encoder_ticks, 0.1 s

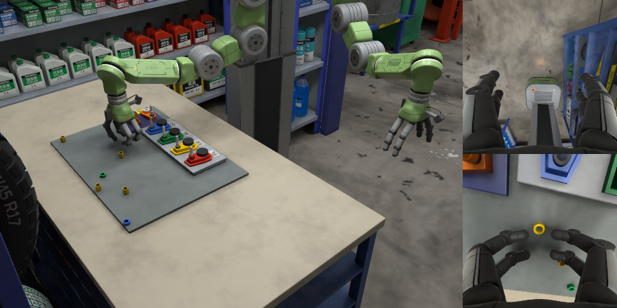R joints 94 -1 60 44 134 129 20, 50 -663 30, 0 0 -100, 94 35 0, 31, tips 18 -23 130, 18 24 130, -18 23 130, -18 -24 131. L joints -15 34 13 65 121 147 -135, 601 57 76, 0 0 -100, 0 -100 0, 126, tips 18 74 147, 18 -74 147, -18 -74 147, -18 74 147. Torso joints 747. Base. Camera 1335 -1005 826, -72 42 -55, 51 86 -1
3118,2033,2736,2545,3573,3512,2270,31,18,-23,130,18,24,130,-18,23,130,-18,-24,131,1878,2435,2199,2788,3420,3722,518,126,18,74,147,18,-74,147,-18,-74,147,-18,74,147,747,0,0,2048

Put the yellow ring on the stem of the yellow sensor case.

3117,2036,2723,2548,3581,3499,2279,31,18,-23,130,18,24,130,-18,23,130,-18,-24,131,1878,2435,2199,2789,3419,3722,518,126,18,74,147,18,-74,147,-18,-74,147,-18,74,147,747,0,0,2048
